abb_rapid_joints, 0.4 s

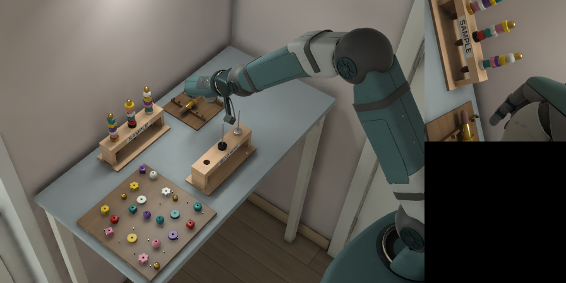R joints -2 34 102 -8 -39, 712 18 118, 35 -37 -86, 83 54 10, 17, tips 15 24 125, 15 69 125, 6 44 74. Torso joints 581. Base. Camera -91 673 1090, 51 -44 -74, -64 -76 2
MoveAbsJ [-2.4,34.1,102.2,-7.5,-39.4], vmax, fine, tool0;
g_MoveTo 17.3;
Set_thumb [14.6,24.0,124.6];
Set_index [15.5,69.0,125.2];
Set_middle [6.3,43.6,73.8];
Set_torso [581.4];
Set_base [0.0,0.0,0.0];

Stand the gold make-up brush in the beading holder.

MoveAbsJ [-0.2,44.6,83.1,9.9,-25.6], vmax, fine, tool0;
Set_thumb [14.8,23.6,124.6];
Set_index [15.4,68.7,125.1];
Set_middle [6.3,43.7,73.7];
Set_base [-0.2,0.0,0.0];
